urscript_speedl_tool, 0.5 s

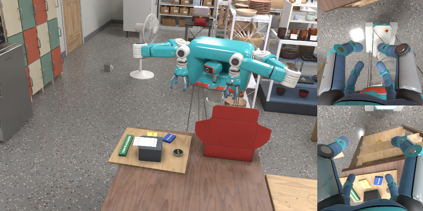R 162 726 1740, 0 100 0, 38 0 -93, 97, tips 0 -55 123, 55 0 123, 0 55 123, -55 0 124. L 448 725 1623, 0 100 0, -93 0 -37, 40, tips 0 26 123, 26 0 123, 0 -27 123, -27 0 123. Base. Camera 940, 2 45 90, 100 -4 0

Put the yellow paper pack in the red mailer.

speedl(in_tool([-0.001, 0.001, 0.001, 0.00, 0.00, 0.00]), a=5) # right
rq_move(59) # right
set_thumb([0.000, 0.000, 0.000]) # right
set_index([0.000, 0.000, 0.000]) # right
set_middle([0.000, 0.000, 0.000]) # right
set_ring([0.000, 0.000, 0.000]) # right
speedl(in_tool([0.002, 0.001, 0.001, 0.00, 0.00, 0.00]), a=5) # left
rq_move(175) # left
set_thumb([0.000, 0.000, 0.000]) # left
set_index([0.000, 0.000, 0.000]) # left
set_middle([0.000, 0.000, 0.000]) # left
set_ring([0.000, 0.000, 0.000]) # left
set_base([0.257, 0.006, 0.523])
